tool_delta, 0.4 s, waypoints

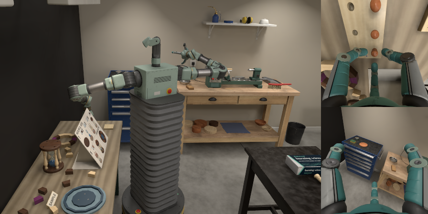R 203 428 2427, -38 19 91, 90 29 32, 142, tips 0 -82 147, 71 41 147, -71 41 147. L -559 959 1927, 0 100 0, 81 0 59, 40, tips 0 28 147, 24 -14 147, -25 -14 147. Base. Camera 1014, 1 37 93, 100 -4 0

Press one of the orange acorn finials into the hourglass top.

R500500500500500500500 L501500516500500500479t500489500i490506500m510506500 B500500500
